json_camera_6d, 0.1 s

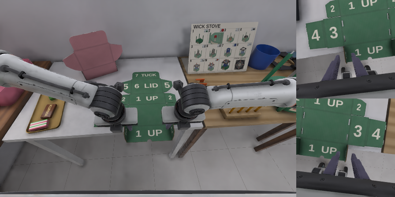R 108 117 530, -1 45 89, 100 -3 3, 40. L -101 124 523, -1 45 89, 100 -4 3, 40. Base. Head 0 52. Camera 570, 0 -62 -78
{"right": {"position": [0.108, 0.117, 0.530], "rotation": [-0.044, -0.894, 0.446, 0.999, -0.034, 0.030], "gripper": 0.040}, "left": {"position": [-0.101, 0.124, 0.523], "rotation": [-0.048, -0.893, 0.448, 0.999, -0.038, 0.033], "gripper": 0.040}, "base": [0.000, 0.000, 0.000], "head": [-0.002, 0.900]}

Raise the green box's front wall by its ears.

{"right": {"position": [0.108, 0.117, 0.530], "rotation": [-0.051, -0.894, 0.446, 0.999, -0.041, 0.032], "gripper": 0.040}, "left": {"position": [-0.101, 0.124, 0.523], "rotation": [-0.049, -0.893, 0.447, 0.999, -0.040, 0.030], "gripper": 0.040}, "base": [0.000, 0.000, 0.000], "head": [-0.002, 0.900]}
